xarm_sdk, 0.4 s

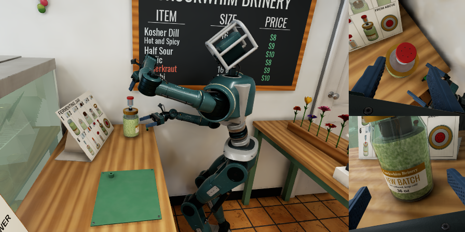R 546 32 875, 61 78 -15, 78 -62 0, 110. L 558 114 1124, 56 -13 -82, -22 -98 1, 60. Base. Camera -183 1214 1454, 37 -86 -36, -91 -42 5
right.set_servo_cartesian([545.8, 32.4, 874.9, -179.6, -81.4, 51.3])
right.set_gripper_position(847)
left.set_servo_cartesian([558.5, 114.0, 1123.8, 179.6, -35.2, -12.4])
left.set_gripper_position(462)
base.move(0.0, 0.0, 0.0)

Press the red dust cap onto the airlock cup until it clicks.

finish()
